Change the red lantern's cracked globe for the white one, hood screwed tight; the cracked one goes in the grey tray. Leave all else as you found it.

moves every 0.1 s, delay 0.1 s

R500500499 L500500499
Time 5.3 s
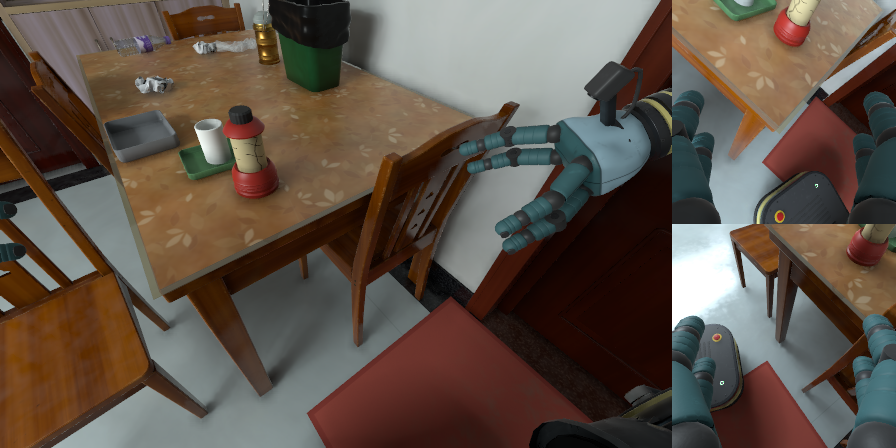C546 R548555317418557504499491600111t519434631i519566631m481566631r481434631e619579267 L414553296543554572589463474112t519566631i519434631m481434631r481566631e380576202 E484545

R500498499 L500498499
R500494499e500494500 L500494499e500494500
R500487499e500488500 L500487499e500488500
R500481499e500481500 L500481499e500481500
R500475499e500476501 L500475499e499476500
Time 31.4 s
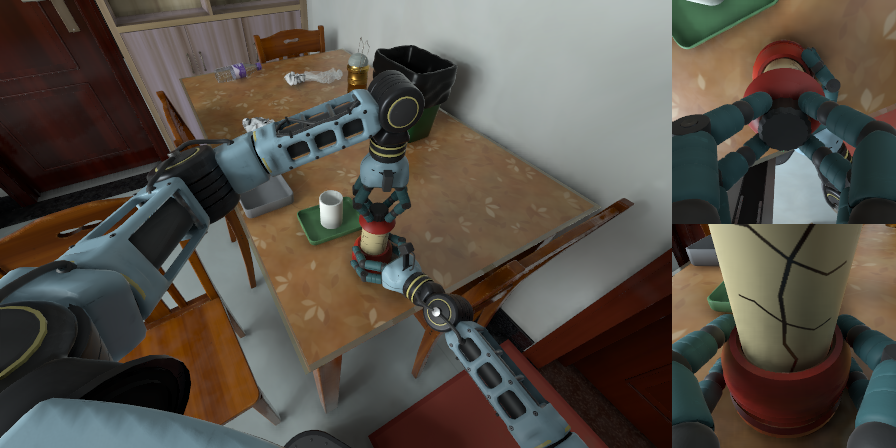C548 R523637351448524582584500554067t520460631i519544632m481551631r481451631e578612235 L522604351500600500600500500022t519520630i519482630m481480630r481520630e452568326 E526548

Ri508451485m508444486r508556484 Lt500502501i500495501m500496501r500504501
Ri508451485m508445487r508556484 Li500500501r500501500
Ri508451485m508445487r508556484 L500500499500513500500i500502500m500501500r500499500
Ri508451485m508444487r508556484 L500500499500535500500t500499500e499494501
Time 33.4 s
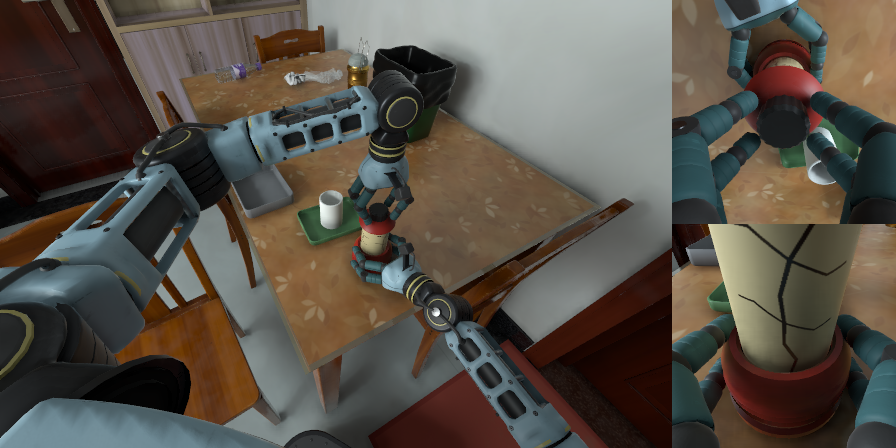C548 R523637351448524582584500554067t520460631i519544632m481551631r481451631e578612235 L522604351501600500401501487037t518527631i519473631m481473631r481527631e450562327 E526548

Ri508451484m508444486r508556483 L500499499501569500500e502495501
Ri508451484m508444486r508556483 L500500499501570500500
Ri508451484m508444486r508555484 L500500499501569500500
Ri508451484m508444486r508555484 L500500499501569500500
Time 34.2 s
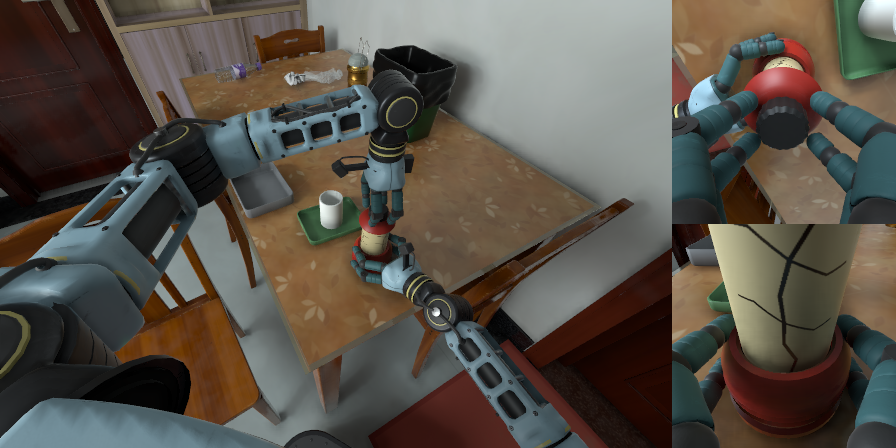C548 R523637351448524582584500554067t520460631i519544632m481551631r481451631e578612235 L522604351501600500495500600037t518527631i519473631m481473631r481527631e450560327 E526548

Ri508451484m508444486r508555484 L500500499500569500500
Ri508451484m508444486r508555484 L500500499501569500500e502496501
Ri508451484m508444486r508556483 L500500499501557500500
Ri508451484m508444486r508556484 L499499499501535500500
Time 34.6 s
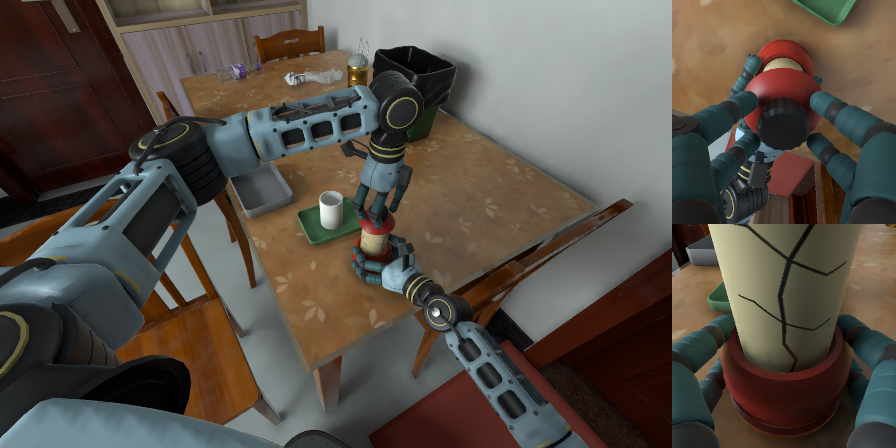C548 R523637351448524582584500554067t520460631i519544632m481551631r481451631e579612235 L522605351501600500570500571037t518527631i519473631m481473631r481527631e450559327 E526548

Ri508451484m508444486r508555484
Ri508451484m508444486r508555484 L500499499
Ri508451484m508444486r508556484 Lt500489500i500511500m500512500r500489500
Ri508451484m508444486r508556484 Lt500491497i500512497m500512497r500488497
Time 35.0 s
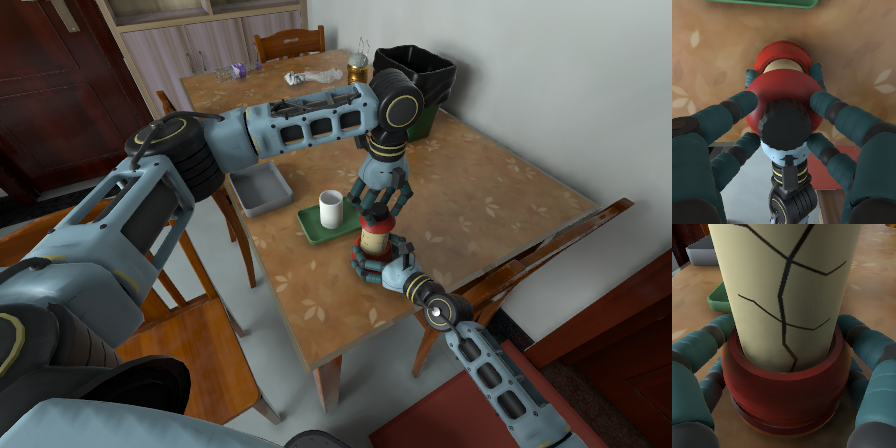C548 R523636351448524582584500554067t520460631i519544632m481551631r481451631e578612235 L522604351500600500589499547037t518527631i519473631m481473631r481527631e450558327 E526548

Ri508451484m509444486r508555484 Lt500496500i500503500m500503500r500496500
Ri508451484m509444486r508555484 Lt500499500i500504500m500499500
Ri508451484m509444486r508555484 Lt500488496i500517494m500519493r500481493
Ri508451484m509444486r508556484 Lt500476488i500534481m500536481r500464480
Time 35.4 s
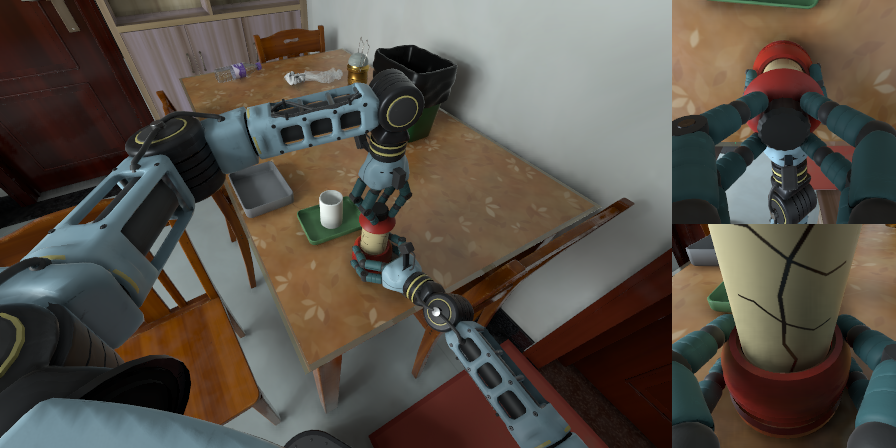C548 R523636351448524582584500554067t520460631i519544632m481551631r481451631e578612235 L522604351501600500588499547022t519519631i519481631m481479631r481521631e450558327 E526548

Ri508451484m509444486r508556484 Lt500477488i500534479m500536479r500463478
Ri508451484m509444486r508555484 Lt500482491i500529483m500532482r500467482
Ri508451484m509444486r508555484 L500499499500500500500t499483492i500528484m500531483
Ri508451484m509444486r508555484
Ri508451484m509444486r508556484
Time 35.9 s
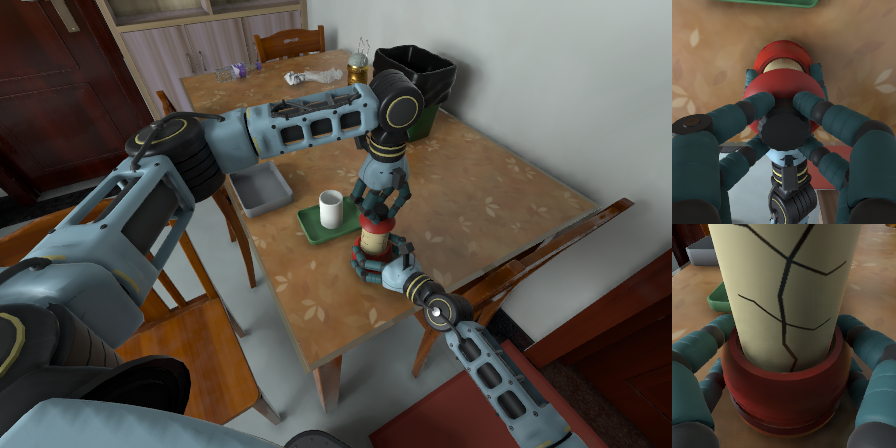C548 R523636351448524582584500554067t520460631i519544632m481551631r481451631e578612235 L522604351501600500588500547012t519514629i519486629m481483630r481518630e450558327 E526548

Ri508451484m509444486r508556484
Ri509451484m509444486r508555484
Ri509451484m509444486r508555484
Ri509451484m509444486r508555484 L500499499500488500500
Ri509451484m509444486r508556484 L500499499500466500500
Ri509451484m509444486r508556484 L500498499500445500500
Ri509451484m509444486r508555484 L500498499500434500500t499482492i500530482m500533481r500466480
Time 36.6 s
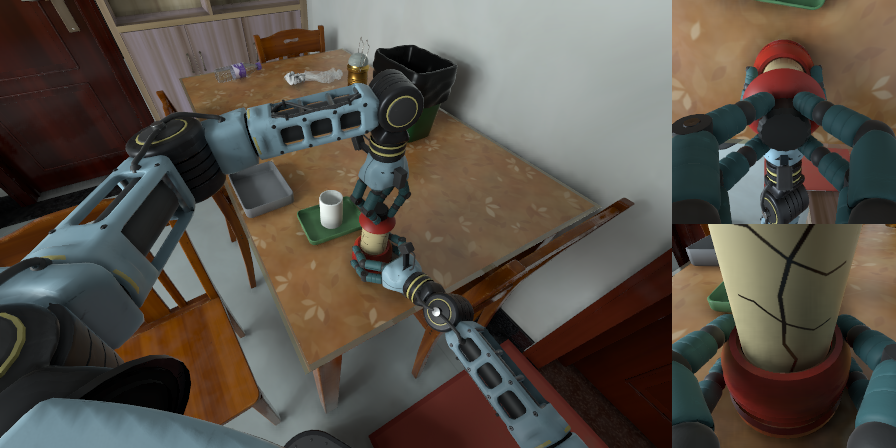C548 R523636351448524582584500554067t520460631i519544632m481551631r481451631e578612235 L522604351501600500581500558012t519514629i519486629m481483630r481518630e450558327 E526548

Ri509451484m509444486r509555484 L500499500500431500500t499479490i500534478m500537477r500462476e502500500
Ri509451484m509444486r509555484 L500499500500431501500t499476488i500537474m500540473r500459472
Ri509451484m509444486r508556483 L500499500499431501500t499476486i500539472m500542470r500458470
Ri509451484m509444486r508556483 L500499499499431500500t499476487
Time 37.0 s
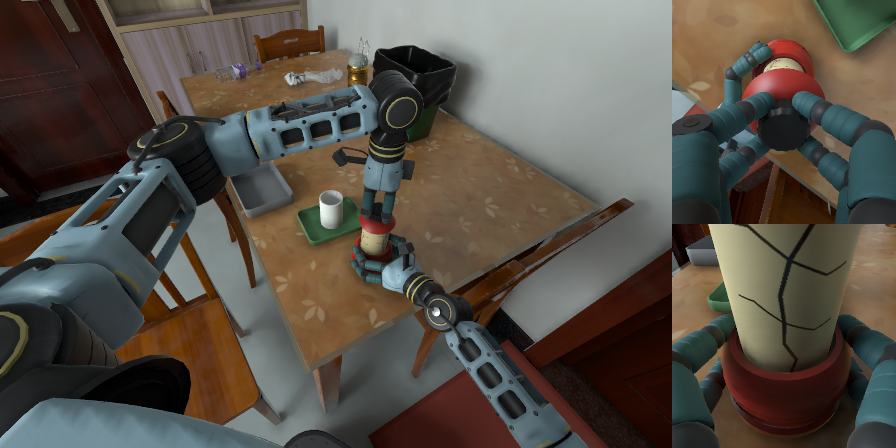C548 R523637351448524582584500554067t520460631i519544632m481551631r481451631e579612235 L522605351501600500515500599011t519513629i519486629m481483630r481517630e450559327 E526548

Ri509451484m509444486r509556483 L500498500500431500500t499477487m500541471r500459471
Ri509451484m509444486r509555484 L500498500500430500500e502502500
Ri509451484m509444486r509555484 L500499500500430500500t499478488i501538473m501540472
Ri509451484m509444486r509556484 L500499500499430500500
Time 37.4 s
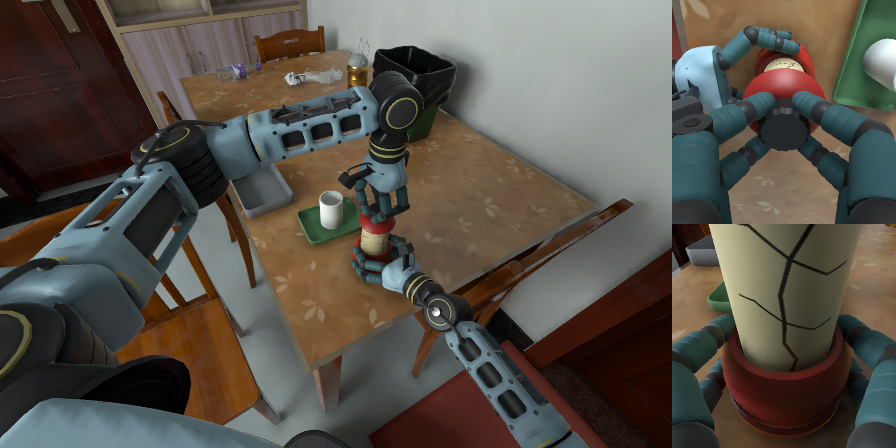C548 R523637351448524582584500554067t520460631i519544632m481551631r481451631e579612235 L522605351501600500438500578011t520513629i519486629m481483630r481517630e450561327 E526548

Ri509451484m509444486r509556483 L500499500499431500500r501460472e502501500
Ri509451484m509444486r509556484 L500499500499431500500
Ri509451484m509444486r509555484 L500499500499431500500
Ri509451484m509444486r509555484 L500499500499431500500
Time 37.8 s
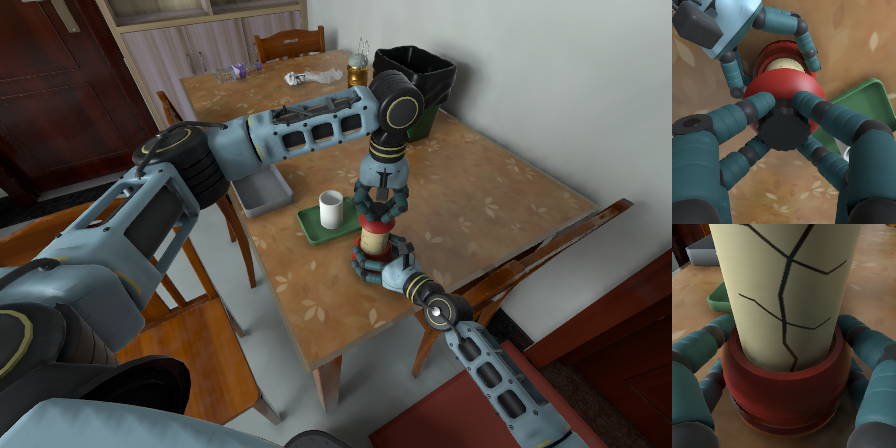C548 R523637351448524582584500554067t520460631i519544632m481551631r481451631e578612235 L522604351501600500400501507011t520513629i519486629m481483630r481517630e450561327 E526548

Ri509451484m509444486r509556484 L499499500499430500500
Ri509451484m509444486r509556484 L500499500500430500500e502501500
Ri509451484m509444486r509555484 L499499499500430500500t498478488i501537474m501540472r501460472
Ri509451484m509444486r509555484 L500499499500431500500
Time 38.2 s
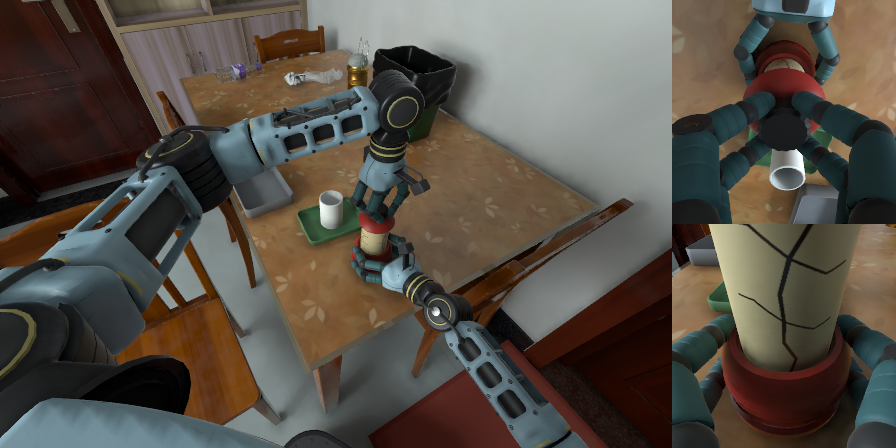C548 R523637351448524582584500554067t520460631i519544632m481551631r481451631e578612235 L522604351500600500427500431011t520513629i519486629m481483630r481517630e451563327 E526548

Ri509451484m509444486r509555484 L499499500499431500500
Ri509451484m509444486r509555484 L499499500499431499500
Ri509451484m509444486r509555484 L499499500500431499500e501503500
Ri509451484m509444486r509555484 L499499499500431500500i501537474m501540472r501459472
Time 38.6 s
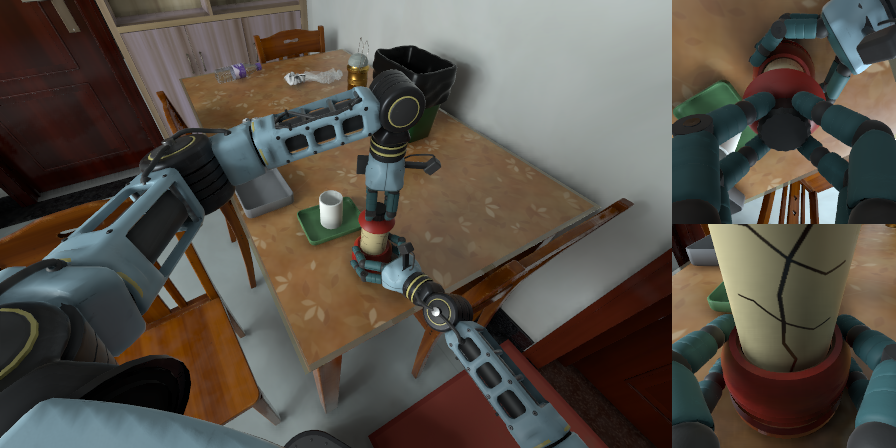C548 R523637351448524582584500554067t520460631i519544632m481551631r481451631e578612235 L522604351500600499501499400011t519513629i519486629m481483630r481517630e451564327 E526548

Ri509451484m509444486r509556484 L500499499500431500500
Ri509451484m509444486r509556484 L500499499500430500500i501537474m501541472r501459472
Ri509451484m509444486r509555484 L500499499500430500500i501537474m501540472r501459472
Ri509451484m509444486r509555484 L499498499500430500500t498478489i501537474m501540472r501459472e501504499
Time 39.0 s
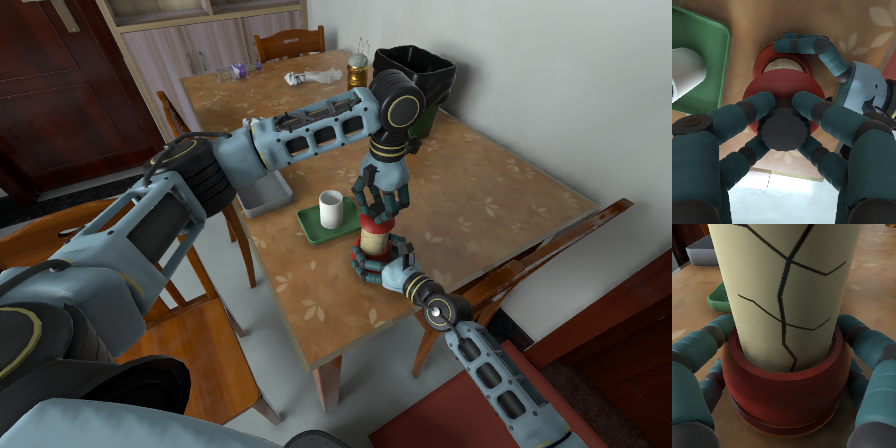C548 R523637351448524582584500554067t520460631i519544632m481551631r481451631e578612235 L522604351500600500574500433011t519513629i519486629m481483630r481517630e452565326 E526548

Ri509451484m509444486r509555484 L499499499500443500500t499488495i501521489m501523489r501477489
Ri509451484m509444486r509555484 L500499499500465500500t500500499i500499500m500501500r500500499
Ri509451484m509444486r509555484 L500499499t500502500i500498500m500498500r500502500
Ri509451484m509444486r509556484 Lt500503500i500496500m500496500r500503500
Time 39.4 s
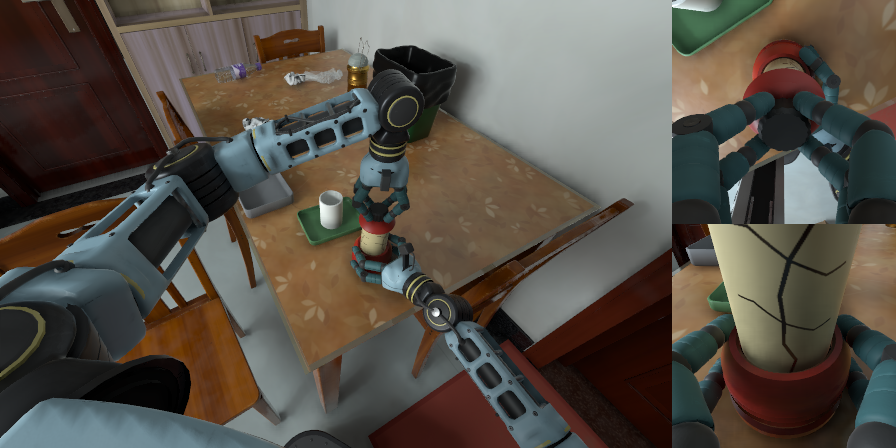C548 R523637351448524582584500554067t520460631i519544632m481551631r481451631e578612235 L522604351500600500600500496013t519515629i519485629m481482630r481519630e452567326 E526548

Ri509451484m509444486r509556484 Lt500507500i500492500m500493500r500506500
Ri509451484m509444486r509555484 L500499499t499510501i500490501m500492500r500507500
Ri509451484m509444486r509555484 Lt499509502i500491502m500495501r500506501
Ri509451484m509444486r509556484 Lt499505502i500496501r500502501
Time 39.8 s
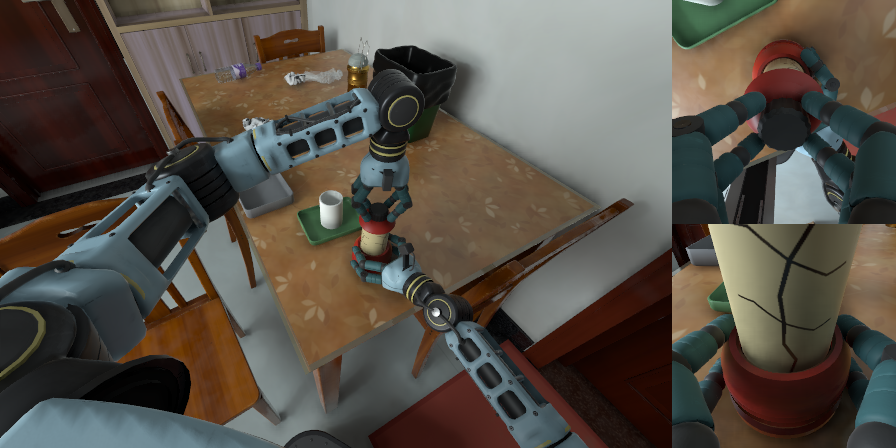C548 R523637351448524582584500554067t520460631i519544632m481551631r481451631e579612235 L522604351500600500600500499028t519522629i519478630m481475630r481524630e452567326 E526548

Ri509451484m509444486r509556484 L500500499501512500500t500501501
Ri509451484m509444486r509555484 L500500499501534500500
Ri509451484m509444486r509555484 L500499499501555500500
Ri509451484m509444486r509555484 L500499499500566500500e499494501
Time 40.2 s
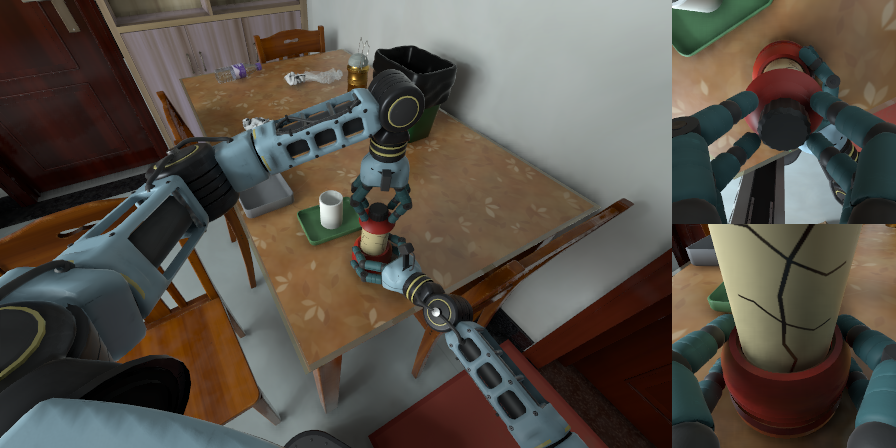C548 R523637351448524582584500554067t520460631i519544632m481551631r481451631e579612235 L522604351500600500599500486036t519526631i519474631m481473631r481527631e452567326 E526548

Ri509451484m509444486r509556484 L500499499500569500500
Ri509451484m509444486r509556484 L499500499500569500500
Ri509451484m509444486r509555484 L499499500500569500500
Ri509451484m509444486r509555484 L500499500500569500500e500494501
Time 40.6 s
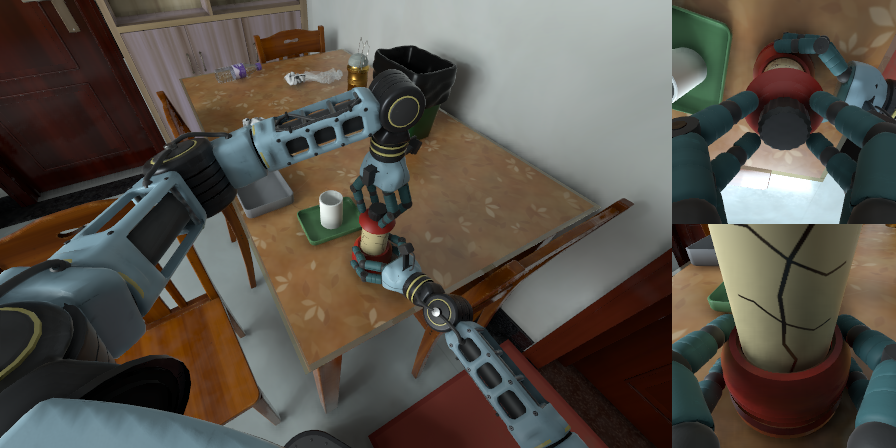C548 R523637351448524582584500554067t520460631i519544632m481551631r481451631e579612235 L522604351500600500559500419036t519526631i519474631m481473631r481527631e452565327 E526548

Ri509451484m509444486r509555484 L500499499500570500500
Ri509451484m509444486r509556484 L500500499500570499500
Ri509451484m509444486r509555484 L500500499501570499500
Ri509451484m509444486r509555484 L500500499501569500500e500494501
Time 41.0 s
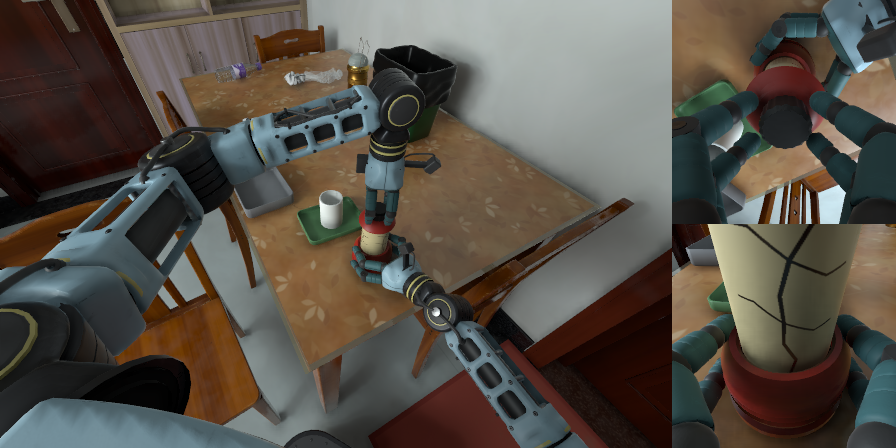C548 R523636351448524582584500554067t520460631i519544632m481551631r481451631e578612235 L522604351500600500480500402036t519526631i519474631m481473631r481527631e451563327 E526548

Ri509451484m509444486r509555484 L500499499501569500500
Ri509451484m509444486r509556484 L500499499500569500500
Ri509451484m509444486r509556484 L500499499500569500500
Ri509451484m509444486r509555484 L500499499500569500500
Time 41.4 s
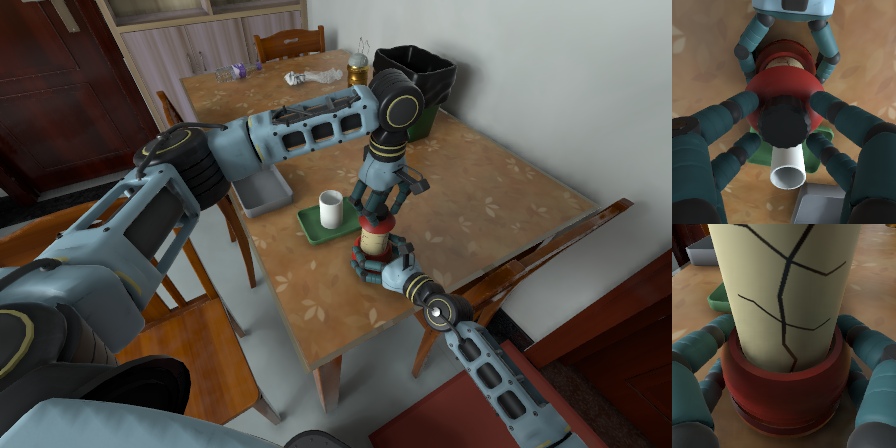C548 R523637351448524582584500554067t520460631i519544632m481551631r481451631e578612235 L522604351501600500414501448036t519526631i519474631m481473631r481527631e450562327 E526548

Ri509451484m509444486r509555484 L500499499501569500500
Ri509451484m509444486r509555484 L500500499501570500500e502495501
Ri509451484m509444486r509555484 L500500499501570500500
Ri509451484m509444486r509556484 L500500499501570500500
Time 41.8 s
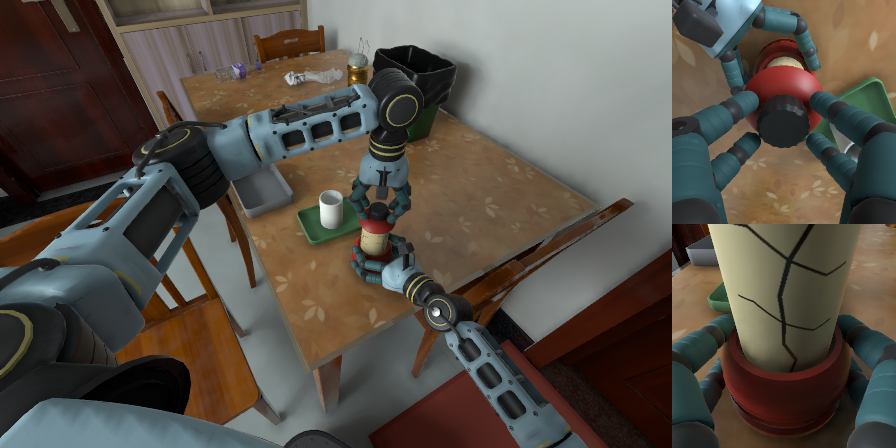C548 R523637351448524582584500554067t520460631i519544632m481551631r481451631e578612235 L522604351501600500404501528036t519526631i519474631m481473631r481527631e450561327 E526548

Ri509451484m509444486r509556484 L500499500501569500500
Ri509451484m509444486r509555484 L500499500501569500500
Ri509451484m509444486r509555484 L500499499501569500500e502495501
Ri509451484m509444486r509555484 L500500499501569500500
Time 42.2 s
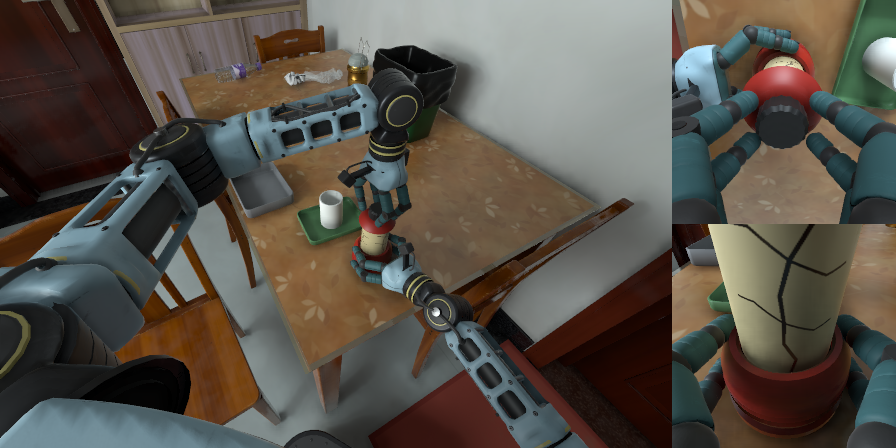C548 R523637351448524582584500554067t520460631i519544632m481551631r481451631e578612235 L522604351501600500456500590036t519526631i519474631m481473631r481527631e450560327 E526548

Ri509451484m510444486r509555484 L500500499501569500500
Ri509451484m510444486r509556484 L500500499501569500500
Ri509451484m510444486r509556484 L500499499501570501500
Ri509451484m510444486r509555484 L500499499501570500500e500496500
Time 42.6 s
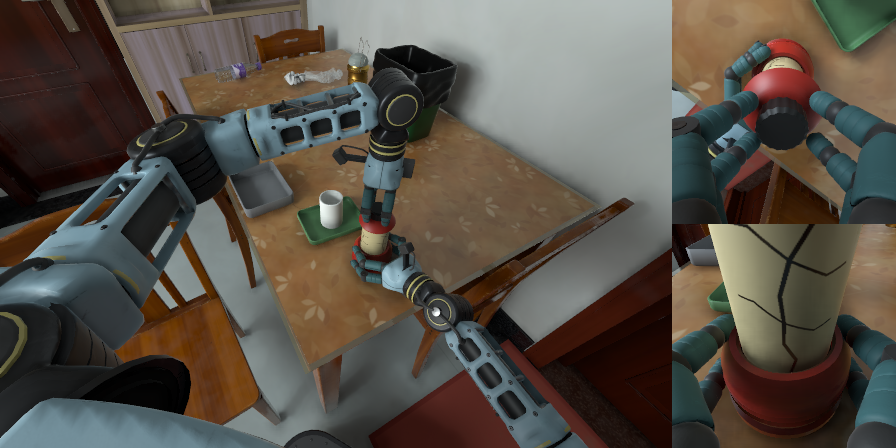C548 R523636351448524582584500554067t520460631i519544632m481551631r481451631e578612235 L522604351501600500536500593036t519526631i519474631m481473631r481527631e450559327 E526548

Ri509451484m510444486r509555484 L500499499501557500500
Ri509451484m510444486r509555484 L500500499500535500500
Ri509451484m510444486r509556484
Ri509451484m510444486r509556484
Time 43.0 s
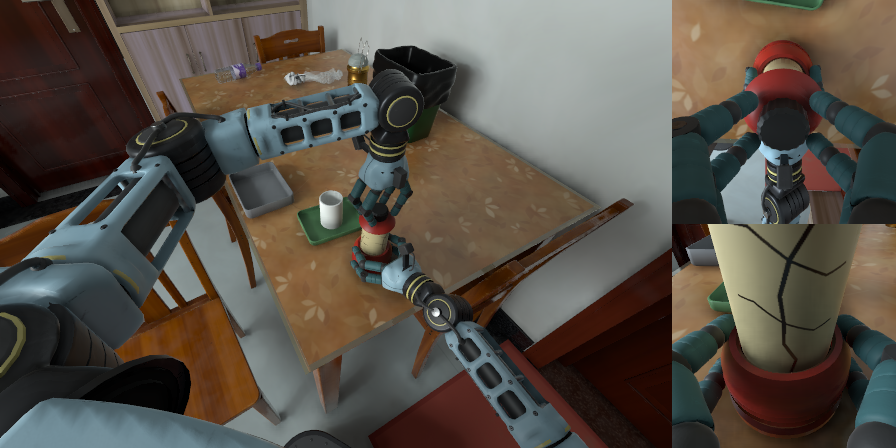C548 R523637351448524582584500554067t520460631i519544632m481551631r481451631e579612235 L522604351500600500587500549036t519526631i519474631m481473631r481527631e450558327 E526548

Ri509451484m510444486r509555484 Lt500489500i500511500m500511500r500489500
Ri509451484m510444486r509555484 Lt500492498i500512497m500512497r500487497
Ri509451484m510444486r509555484 Lt500496500i500503500m500504500r500496500
Ri509451484m510444486r509556484 Lt500498500i500503500m500504499r500496499
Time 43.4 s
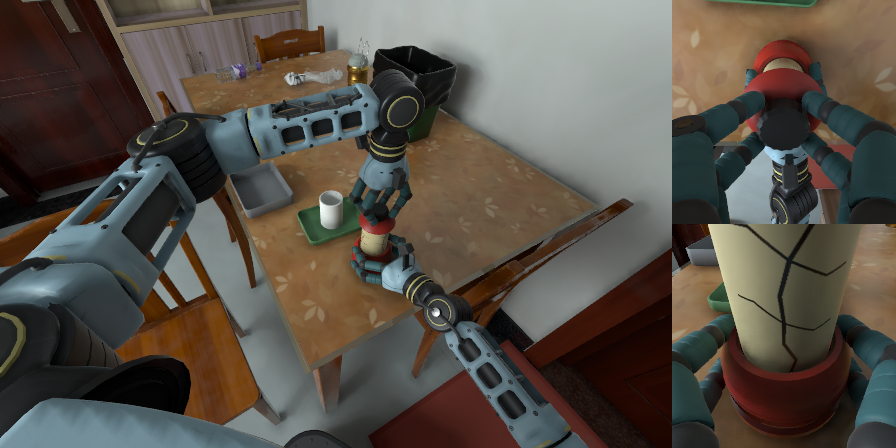C548 R523637351448524582584500554067t520460631i519544632m481551631r481451631e579612235 L522604351500600500589500546023t519519631i519480631m481479631r481520631e450558327 E526548

Ri509451484m510444486r509556484 Lt500494499i500508498m500509498r500491497
Ri509451484m510444486r509555484 Li500510497m500511497r500489497
Ri510451484m510444486r509555484 Lt500493497i500511496m500512496r500488496
Ri510451484m510444486r509556484 Lt500494498i500511497m500514496r500487496
Ri510451484m510444486r509556484 Lt500493498i500512496m500515495r500486495
Ri510451484m510444486r509555484 Li500513495m500516494r500484494
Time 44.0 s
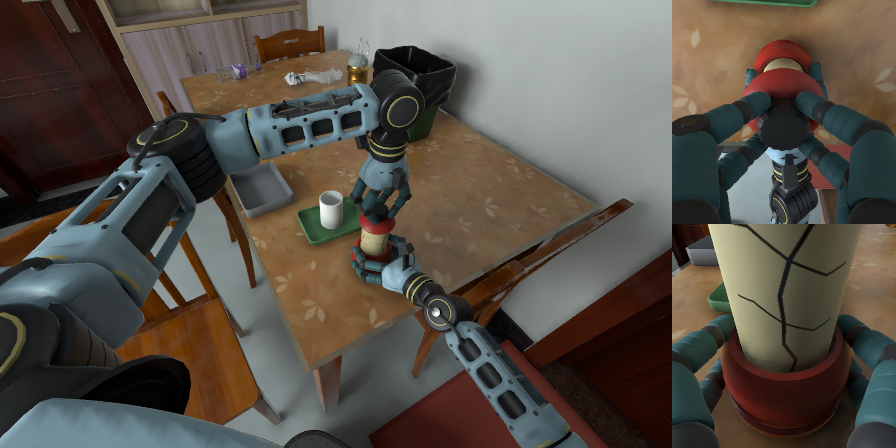C548 R523637351448524582584500554067t520460631i519544632m481551631r481451631e579612235 L522604351500600500589500546017t519516630i519483630m481481631r481518631e450558327 E526548

Ri510451484m510444486r510555484 Lt499492497i500514495m500517494r500483494
Ri510451484m510444486r510556484 Lt499491497i500516494m500518493r500482493
Ri510451484m510444486r510556484 L500499499500488500500t499491496i500517493m500519492r500481492
Ri510451484m510444486r510555484 L500499499500466500500t500490496i500518493m500520492r500480492
Ri510451484m510444486r510555484 L500499499500445500500t500489496i500519492m500521491r500478491
Ri510451484m510444486r510555484 L500499499500434500500t500489495i500520491m500523490r500477490e501501500
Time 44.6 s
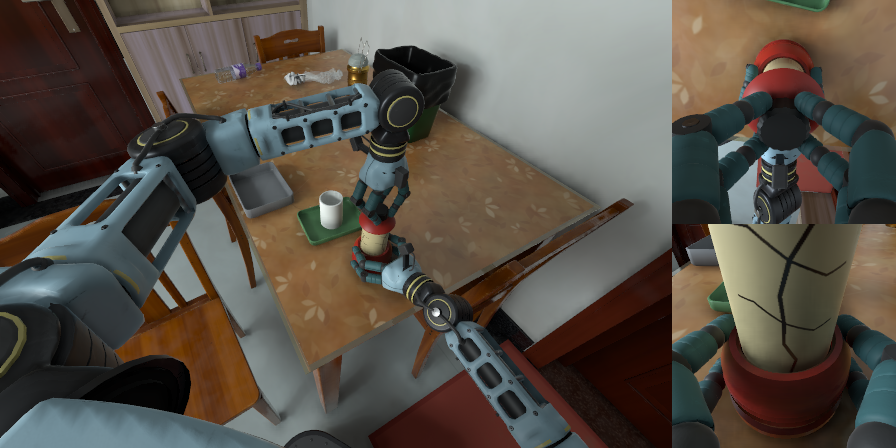C548 R523637351448524582584500554067t520460631i519544632m481551631r481451631e579612235 L522604351500600500577500564015t519515630i519484630m481482631r481517631e450559327 E526548

Ri510451484m510444486r510556484 L500499499500431500500t499488495i500521490m500524489r500476489
Ri510451484m510444486r510556484 L500499500500431500500t499488495i500522490m500525489
Ri510451484m510444486r510556484 L500499500500430500500t499487495i500523489m500526488r500474488
Ri510451484m510444486r510556484 L500499500499430500500t500486494i500524488m500527487r500473487e502502500
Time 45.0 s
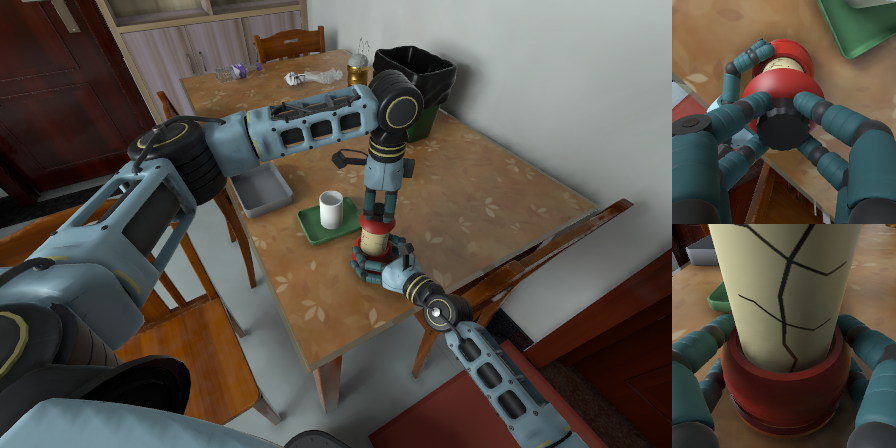C548 R523637351448524582584500554067t520460631i519544632m481551631r481451631e579612235 L522604351501600500506500600014t519514630i519484630m481482631r481517630e450559327 E526548

Ri510451484m510444486r510556484 L500499499499430500500i500526487m500529486r500472486
Ri510451484m510444486r510556484 L500499500499431500500t500485493i500527486m500530485r500472485
Ri510451484m510444486r510556484 L501499500500431501500t499485493i500528485m500531484r500470484
Ri510451484m510444486r510555484 L501499500499431500500e503501500
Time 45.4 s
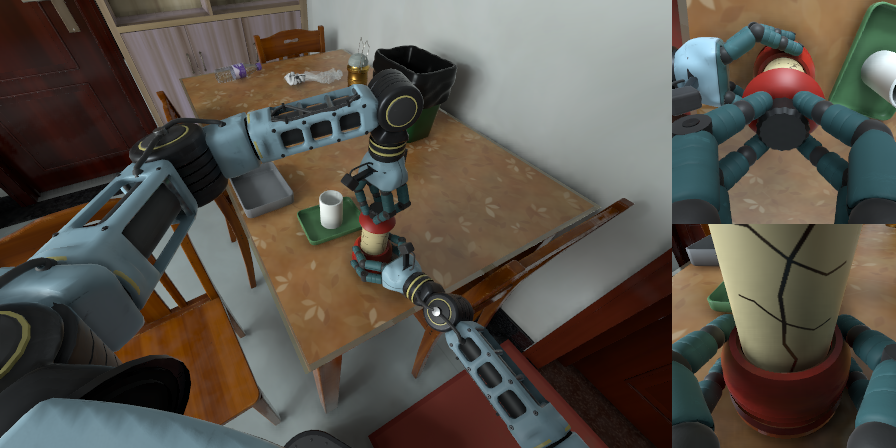C548 R523637351448524582584500554067t520460631i519544632m481551631r481451631e579612235 L522604351501600500430501572013t519514629i519484630m481482630r481517630e450560327 E526548

Ri510451484m510444486r510556484 L500499500499430500500t499484492i500530483m500532482r500468482
Rt497529494i510451484m510444486r510556483 L500499500499430500500t499483492m500533481r500467481
Ri510451484m510444486r510556483 L500499500499430500500t499482491i500531481m500534480
Ri510451484m510444486r510555484 L500499499500431500500i500532481m500535480r500466480
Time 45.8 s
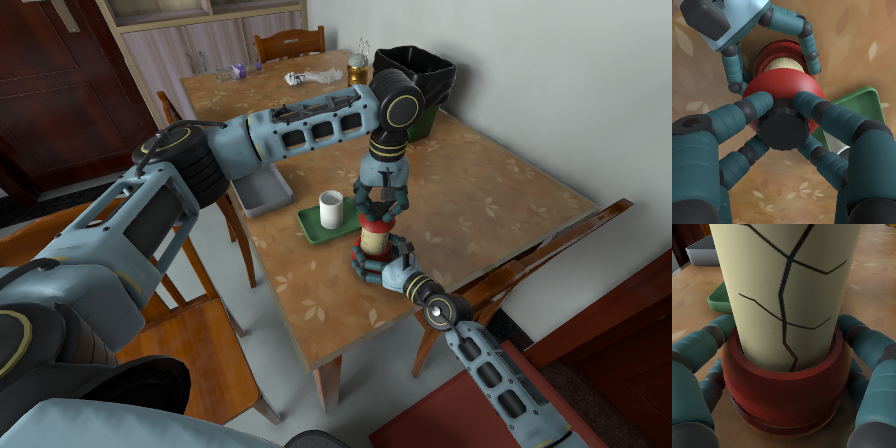C548 R523637351448524582584501554067t520460631i519544632m481551631r481451631e579612235 L522604351500600500400500497013t519514629i519484630m481482630r481517630e450561327 E526548

Ri510451484m510444486r510556484 L500499500500431500500e502501500
Ri510451484m510444486r510556484 L500499500500431500500
Ri510451484m510444486r510556484 L500499500499430499500
Ri510451484m510444486r510556484 L500499500500430499500
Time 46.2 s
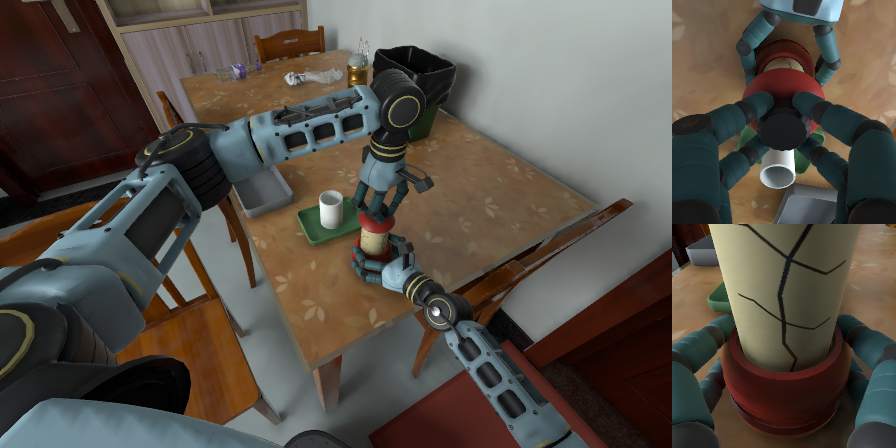C548 R523637351448524582584500554067t519460631i519544632m481551631r481451631e578612235 L522604351500600500434500424013t519514629i519485630m481483630r481517630e451562327 E526548

Ri510451484m510444486r510555484 L500499500500430499500
Ri510451484m510444486r510556484 L500499500500431500500e500503499
Ri510451484m510444486r510556484 L500499500500431499500
Ri510451484m510444486r510556484 L499499500500431499500
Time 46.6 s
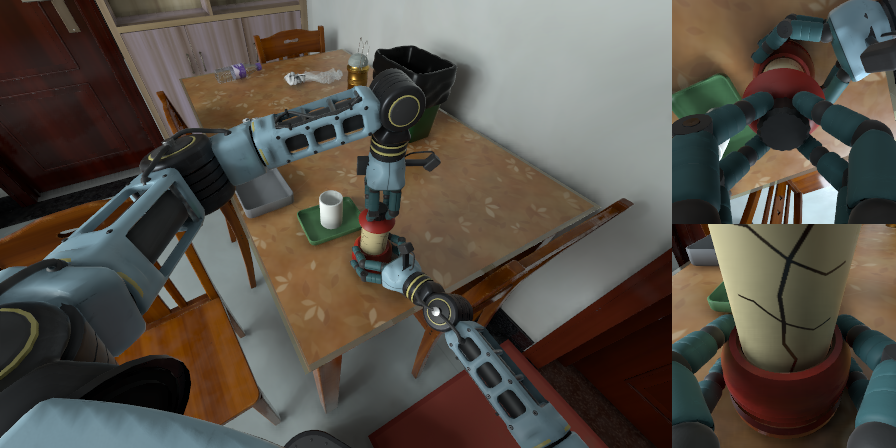C548 R523637351448524582584500554067t519460631i519544632m481551631r481451631e578612235 L522604351500600500511500401013t519514629i519485630m481483630r481517630e451564327 E526548

Ri510451484m510444486r510556484 L499499500500430499500
Ri510451484m510444486r510556484 L499499500500430500500e501505499
Ri510451484m510444486r510555484 L500499499500430500500
Ri510451484m510444486r510555484 L500499499500431500500
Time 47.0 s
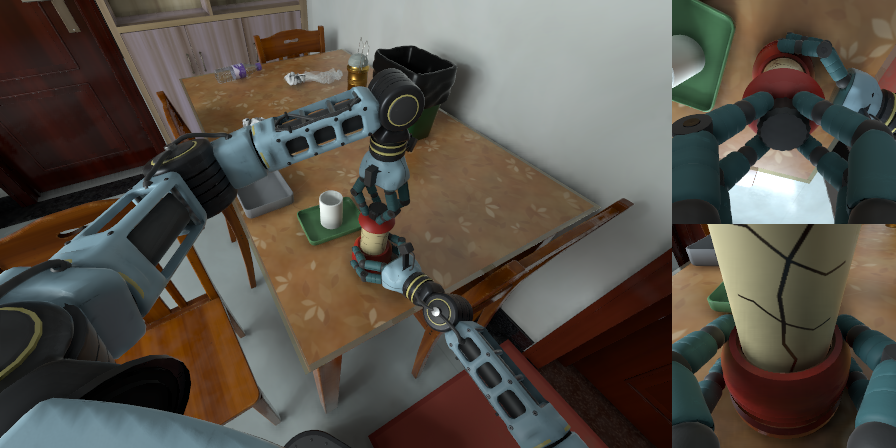C548 R523637351448524582584500554067t519460631i519544632m481551631r481451631e578612235 L522604351500600499581499441013t519514629i519485630m481483630r481517630e452565326 E526548

Ri510451484m510444486r510555484 L500499499500443500500t500491496i500517492m500519492r500481492
Ri510451484m510444486r510556484 L499499499500465500500t500501500i500501500m500501500r500501500
Ri510451484m510444486r510556484 Lt500502500i500498500m500498500r500502500
Ri510451484m510444486r510556484 L500499499t500503500i500496500m500496500r500503500
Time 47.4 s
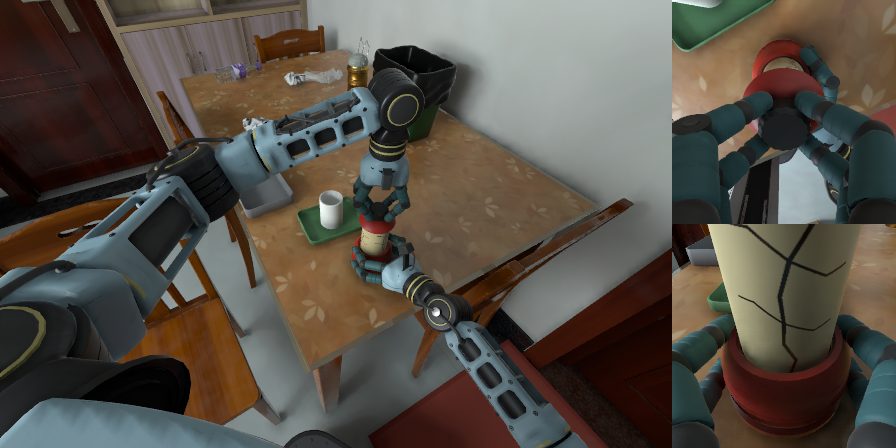C548 R523637351448524582584500554067t519460631i519544632m481551631r481451631e578612235 L522604351501600499600499498016t520516630i519484630m481482631r481519631e452567326 E526548

Ri510451484m510444486r510555484 Lt499508500i500492500m500492500r500506500
Ri510451484m510444486r510555484 Lt499510501i500490500m500491500r500507500
Ri509451484m510444486r510556484 Li500493501m500494500r500506500
Ri509451484m510444486r510556484 Lt500503501m500498500r500503500
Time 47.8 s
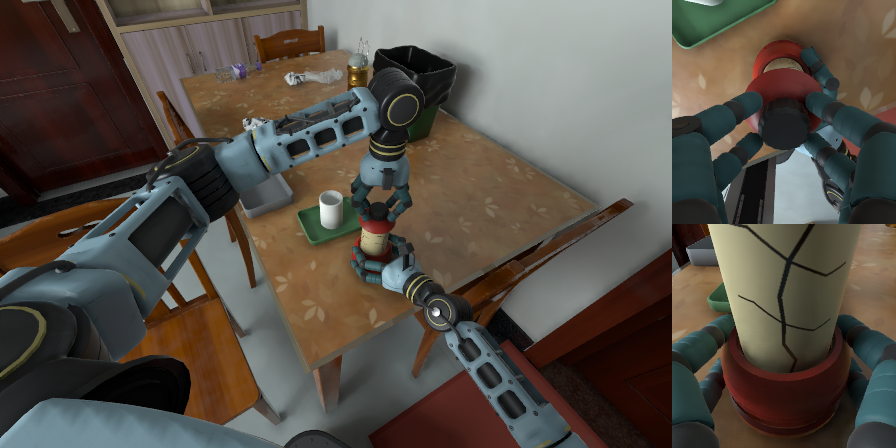C548 R523637351448524582584500554067t519460631i519544632m481551631r481451631e578612235 L522604351500600500600499499033t519525630i519475630m481474631r481525631e452567326 E526548

Ri509451484m510444486r510556484 L500500499501512500500e499495501
Ri509451484m510444486r510555484 L500500499501533500500
Ri509451484m510444486r510555484 L500499499501552500500
Ri509451484m510444486r510556484 L500499499500563500500
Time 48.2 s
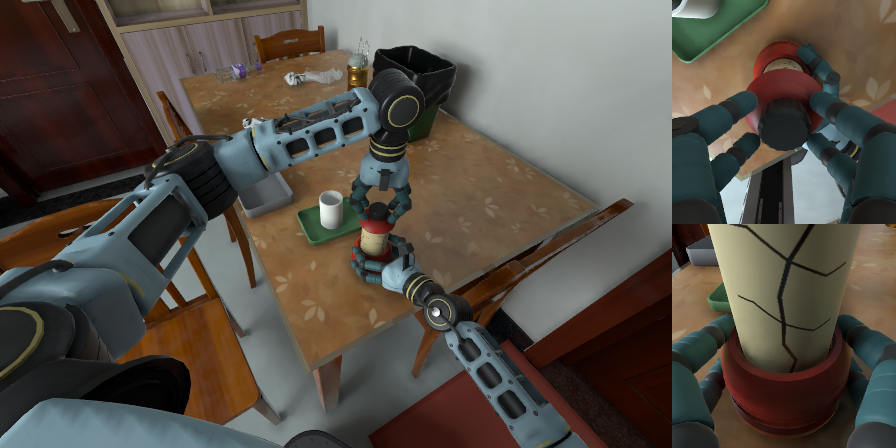C548 R523637351448524582584500554067t519460631i519544632m481551631r481451631e578612235 L522604351500600500598500478037t519526631i519473631m481473631r481527631e452566326 E526548

Ri509451484m510444486r510556484 L499499499500566500500
Ri509451484m510444486r510556484 L499500500500566500500
Ri509451484m510444486r510555484 L500499500501566500500e499494501
Ri509451484m510444486r510555484 L500499499501566500500
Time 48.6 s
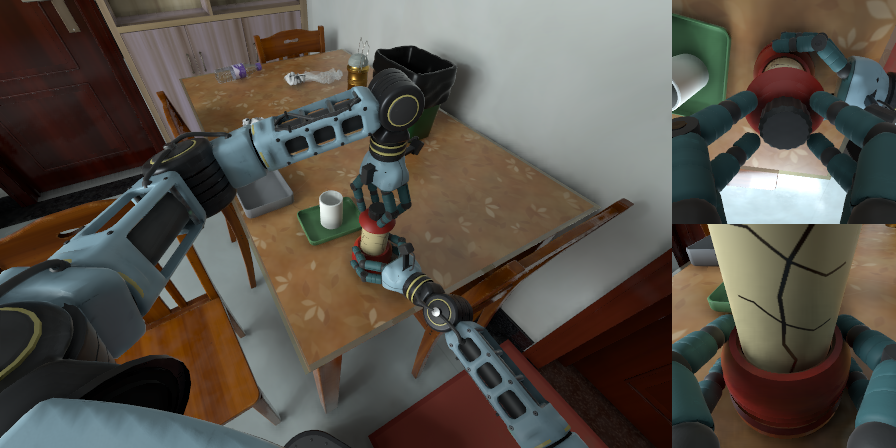C548 R523637351448524582584500554067t519460631i519544632m481551631r481451631e579612235 L522604351500600500554500416037t519526631i519473631m481473631r481527631e452565326 E526548

Ri509451484m510444486r510556484 L500499499500567500500
Ri509451484m510444486r510556484 L500500499500567500500
Ri509451484m510444486r510555484 L500500499500566500500
Ri509451484m510444486r510555484 L500500499500566500500e500493501
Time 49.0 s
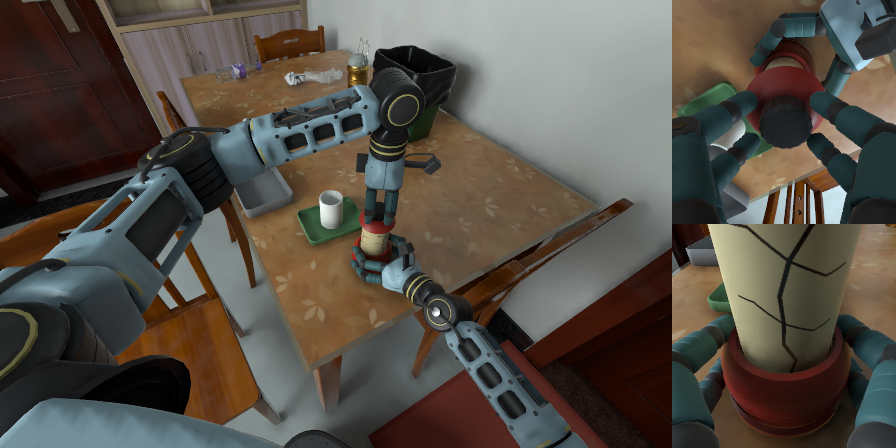C548 R523637351448524582584500554067t519460631i519544632m481551631r481451631e578612235 L522604351500600500478500403037t519526631i519473631m481473631r481527631e451563327 E526548

Ri509451484m510444486r510555484 L500499499500566500500
Ri509451484m510444486r510556484 L500499499500566500500
Ri509451484m510444486r510556484 L500499499500555500500
Ri509451484m510444486r510555484 L500499499500534500500
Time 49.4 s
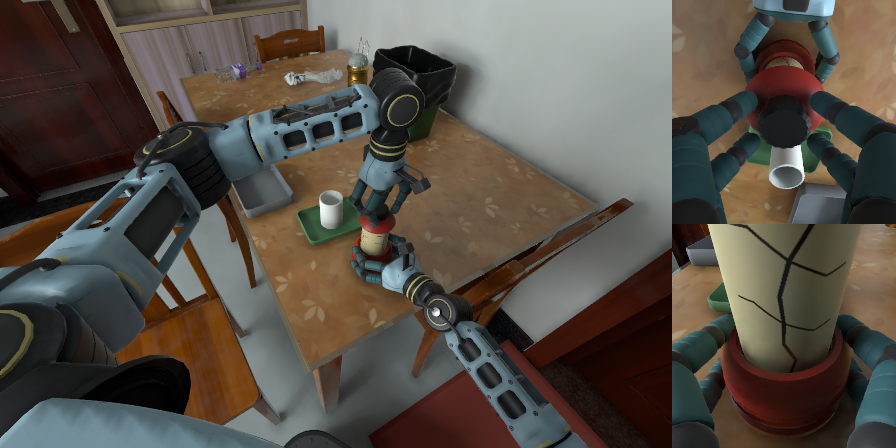C548 R523637351448524582584500554067t519460631i519544632m481551631r481451631e578612235 L522604351500600500415500447037t519526631i519473631m481473631r481527631e451561327 E526548

Ri509451484m510444486r510555484
Ri509451484m510444486r510555484
Ri509451484m510444486r510556484 Lt500488500i500512500m500511500r500488500
Ri509451484m511444486r510556484
